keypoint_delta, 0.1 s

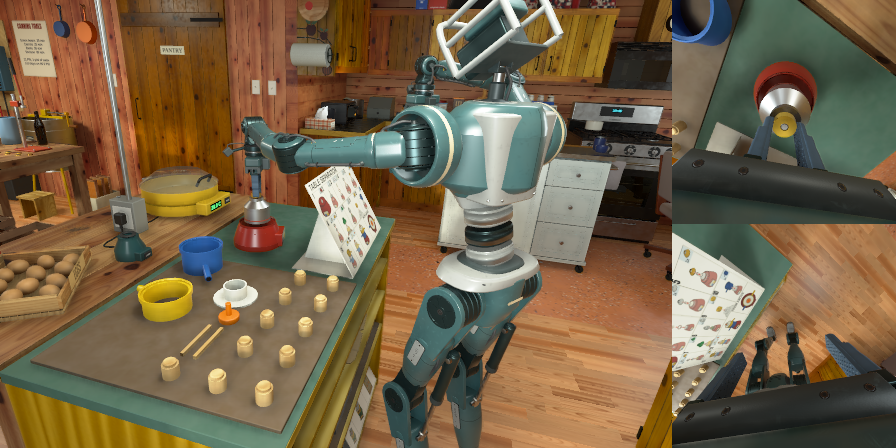R 289 190 1390, 0 100 0, 83 0 56, 110. L -246 384 1272, 1 100 -1, -1 1 100, 29. Base. Camera 566, 1 36 93, 100 -3 0

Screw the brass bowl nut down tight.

R500500500 L500500498509499471489501534 B500500500
